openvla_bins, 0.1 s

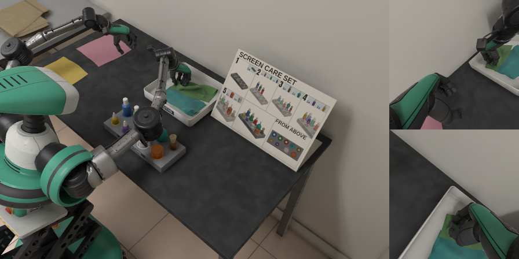R -79 -209 1644, -11 72 68, 66 -46 59, 0, tips 16 42 123, 21 56 125, 4 55 124, -13 52 122, -28 54 109. L -294 -355 1615, 14 67 73, -82 49 -30, 40, tips 14 -19 124, 21 -74 126, 4 -74 125, -13 -75 122, -28 -76 109. Base. Camera 1124, 1 -66 -75

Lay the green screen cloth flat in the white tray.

127 128 128 129 129 127 0 128 128 128 128 128 128 128 128 128 128 128 128 128 128 128 128 128 128 128 128 128 105 128 128 128 128 128 128 128 128 128 128 128 128 128 128 128 128 128 128
